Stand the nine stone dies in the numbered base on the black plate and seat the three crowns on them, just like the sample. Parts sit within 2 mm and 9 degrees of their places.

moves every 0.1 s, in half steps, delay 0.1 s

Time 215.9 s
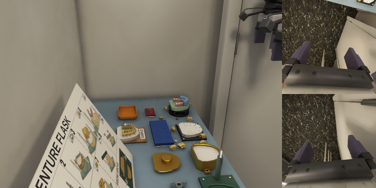C523 R619541475500600500491500600094e696520485 L599539403500600500491500600094e646498336

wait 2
R493504497500498500500
R483510496501496497500
R474516493501494497500e472502485
R464522487501492494500e464502476
R455526481501490494500e453500473
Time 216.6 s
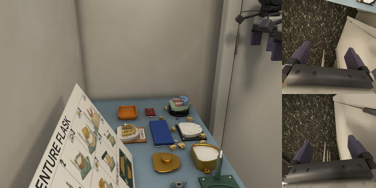C523 R615544474502600500488500599094e693520484 L599539403500600500491500600094e646498336

R447528479501486494500e444498471
R441530473502484492500e437496466
R435530467504480491500e427492463
R431528461504476491500e424486460
R430524459504474491500e420482458
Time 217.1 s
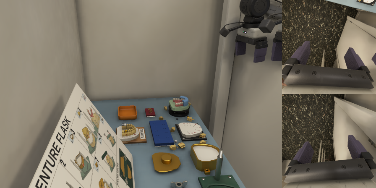C523 R599552467509599504473499596094e677519476 L599539403500600500491500600094e646498336

R429518455505472490500e419476456
R431514449505470490500e418470455
R433508450507468489500e419464456
R438502449507466489500e421460457
R442494452507466489500e429456457
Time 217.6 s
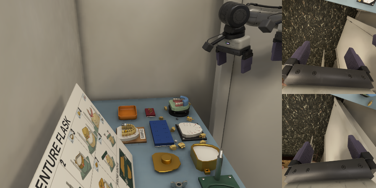C523 R581556454518598513447499585094e655512464 L599539403500600500491500600094e646498336

R448490455508466490500e434454459
R454486460508468490500e441454462
R462484465508470490500e448454466
R467482469509474492500e456458471
R471482473507476493500e463460474
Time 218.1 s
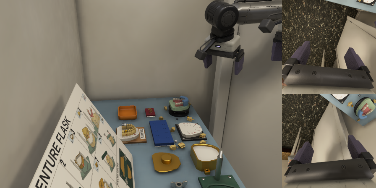C523 R569553443522594526425500566094e638500453 L599539403500600500491500600094e646498336

R478484480506480494500
R483486485507484496500
R489490490505490497500
R494494494502494499500
hold
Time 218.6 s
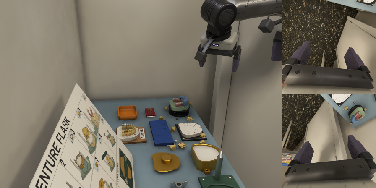C523 R564549438522591534416500554094e630491448 L599539403500600500491500600094e646498336

hold
hold
hold
B503500497
B513500489
B527500476
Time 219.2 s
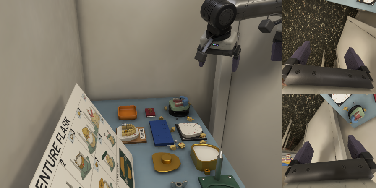C523 R564549439522591534416500553094e630491448 L599539403500600500491500600094e645498336

B541500464
B552502455
B558504450
B561506447
B560508448
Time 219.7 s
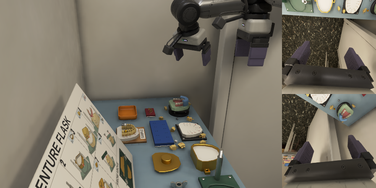C523 R544549459526592530425500566094e614491457 L574539418500600500507500600094e614498344

B555509451
B546510458
B534509468
B521506480
B508502492
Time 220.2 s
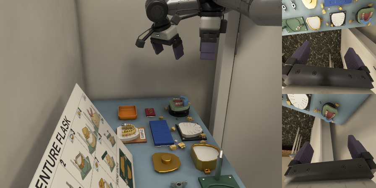C523 R528549478531592526436500577094e595491466 L551539433500600500522500598094e577498355

hold
hold
hold
hold
hold
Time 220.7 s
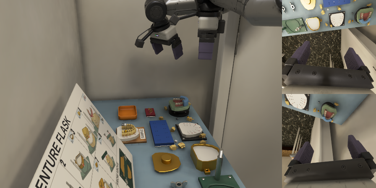C523 R528549479531591526436500577094e594491467 L551539434500600500523500597094e574498356

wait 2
R500506500e500506500 L500506500e500506500
R500516500e500518500 L500518500e500518500
R500528500e500530500 L500530500e500530500
R500538500e500538500 L500538500e500538500
R500548500e500540500 L500546500e500542500
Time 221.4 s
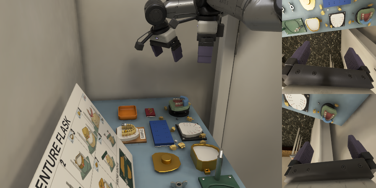C523 R528552479531591526436500577094e594495467 L550543434500600500523500597094e574501356

R500556500e497538499 L500554500e503546501
R500550500e497540499 L502550499e503544501
R500542500e500542500 L501542502e500542500
R500540500e500542500 L500540500e500542500
R500540500e500542500 L500538500e500542500
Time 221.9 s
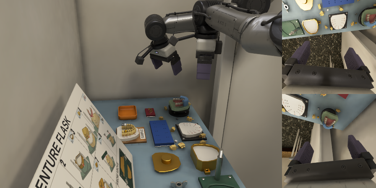C523 R528565479531591526436500577094e593505467 L550556434500600500523500597094e574513356

R500540500e500542500 L500540500e500542500
R500542500e500542500 L500542500e500542500
R500540500e500542500 L500542500e500542500
R500540500e500542500 L500542500e500542500
R500542500e500542500 L500542500e500542500
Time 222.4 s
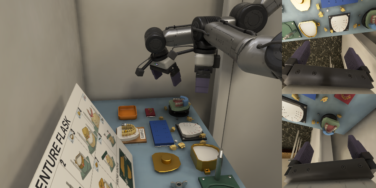C523 R528576479531591526436500577094e593517467 L550567434500600500523500597094e574524356

R500542500e500542500 L500540500e500542500
R500540500e500542500 L500540500e500542500
R500542500e500542500 L500542500e500542500
R500542500e500542500 L500542500e500540500
R500540500e500542500 L500540500e500540500
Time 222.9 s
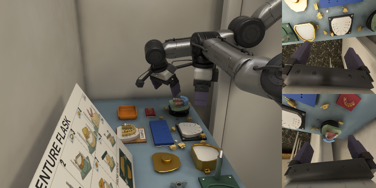C523 R528588479531591526436500577094e593528467 L550578434500600500523500597094e574535356

R500540500e500542500 L500540500e499540498
R500538500e500542500 L500538500e499540498
R500530500e503544501 L500530500e497538499
R500520500e503534501 L500518500e497528499
Re501516502
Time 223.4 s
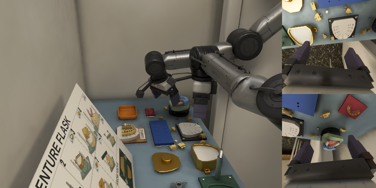C523 R528598479531591526436500577094e594539467 L551588434500600500523500597094e574546356

hold
hold
hold
hold
L489516490504484491500
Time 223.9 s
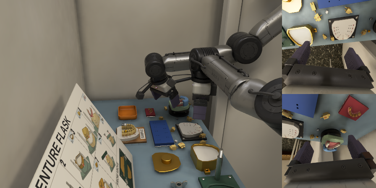C523 R528599479531591526436500577094e594541467 L550589434500600500523500597094e574547356

L479530482506466480500
L480534479508452471500
L486528485508448467500
L487524487505446466500
L484524486502448466500
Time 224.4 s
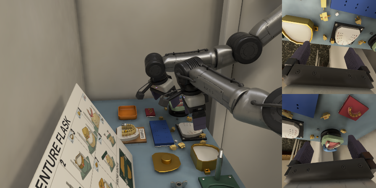C523 R528599479531591526436500577094e594541467 L546595430521597510486493599094e577550355

L482526483500456469500
L482526483497468476500
L489516490499482487500
hold
L499502498
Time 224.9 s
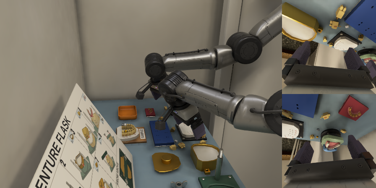C523 R528599479531591526436500577094e594541467 L543601427537591518456500590094e579552357

hold
R496496498499504503460 L501502497498502501460
R479476489499520513460 L508504483498500501460
R462454481499536524460 L517506466500500500460
R455446476498542527500 L520508460
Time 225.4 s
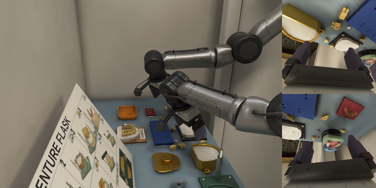C523 R525595478528593522444496583094e594541467 L544601425536591518456500590094e580552356

R460454478498536523500 L517508466
R475472490499522513460 L509504485500500500460
R492490498498508504460 L502502496500500500460
R500500500500500500460 L501500502500500500460
R500500500500500500467 L500500500500500500462
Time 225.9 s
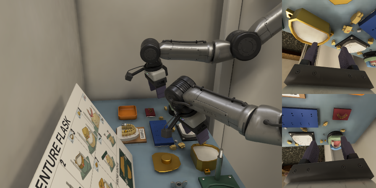C523 R518587474519597516465492593060e591538464 L547603419536591518456500590059e583555349

hold
hold
L500500500
hold
hold
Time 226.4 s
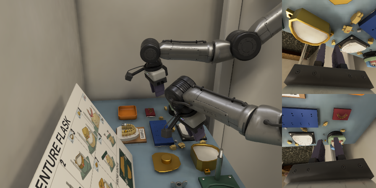C523 R518587474519597516465492593027e591538464 L547603419536591518456500590021e583554349

hold
R529516498500504512500 L495486529510518501500
R559530496499508522500 L488472557520536502500
R591542495496518524500 L490464567530554503500
R598542495493528523500 L493468561537564503500
R605546494490536522500 L489470554543568504500
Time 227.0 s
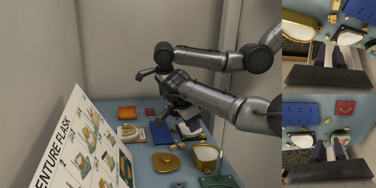C523 R526591473510598514470489595027e607552462 L545599426539590520473491596021e579551356

R602546493488540519500e623560478 L490474549545568507500
R599550492486540516500e613546481 L494476546547568508500
R587552495487538510500 L493478545549566510500
R561552495490528499500 L491478543550564511500
R530548495494514490500 L491480539550564511500
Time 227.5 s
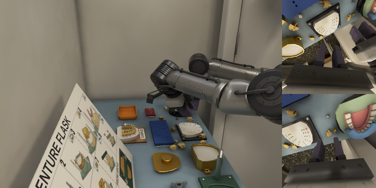C523 R555605472494600503508498600027e637567455 L543591442550582528538450578021e572545367

R509530499496504490500 L489484540552562512500
L491490539551558513500
L497512525540544511500
L500528514526528507500
L500522507514514503500
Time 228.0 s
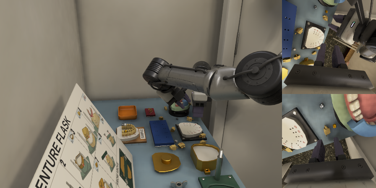C523 R559611472500600500514500599027e639567454 L541589451558574534572434521021e569538377

hold
L498500501
hold
R500502500502500499488
R498510501502498499500
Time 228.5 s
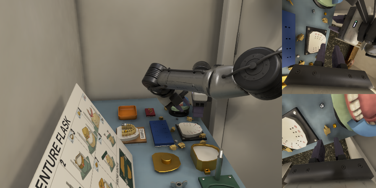C523 R559611471500600500514500599027e639567454 L541591452559573535574434512021e570537380

R498520501500496500500
R498524501500496500500
R500524500
R500518500
R500512500
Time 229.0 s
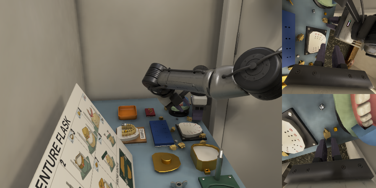C523 R559616471500600500511500599015e639567455 L541591452559573535574434512021e570537380

R500508500
R500506500500500500485
hold
hold
hold
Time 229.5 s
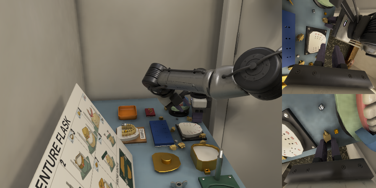C523 R559618471500600500512500599015e639567455 L541591452559573535574434512021e570537380

hold
hold
hold
hold
R500498500
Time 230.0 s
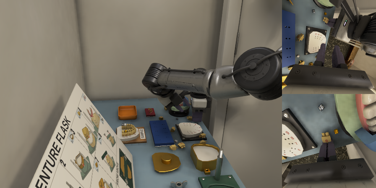C523 R559618471500600500512500599001e639567455 L541591452559573535574434512021e570537380

R500484500
R497466499499498503500 L499498498497496502500
R490454487494490518500 L497490495480480510500
R480452475490482537500 L492482491461462517500
R475460464487478551500 L493482488453450522500
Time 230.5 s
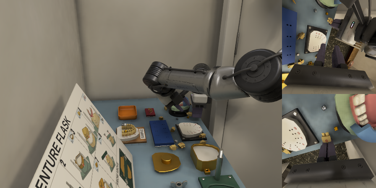C523 R558613471498600500510500599001e640568454 L540591452557574535575435516021e570539378

R471470461488476557500 L491486489454444524500e494506468
R470476460492474559500 L490488492458440526500e496502474
R468478456493476561500 L489486490461438529500
R468478452496478561500 L492486491468436532500
R467478450498480560500 L492486491473436533500
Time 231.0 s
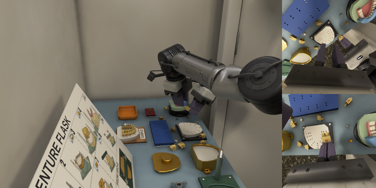C523 R550604460449585484483509598001e654570453 L538586449521596518559473576021e569541370

R467476447500484552500 L489480490479438534500
R469478451500488538500 L489474490482444532500
R480484468499494522500e503498493 L493482493489464521500
R493494488
L499500498
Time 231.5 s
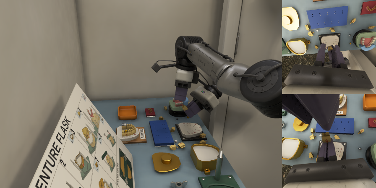C523 R542598448423559475469500595001e660570453 L535581446488599502518500598021e571542370

hold
L500500500
hold
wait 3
R502504485498504508500 L504504491500530488500
R506510468493508516500 L506506482497560476500
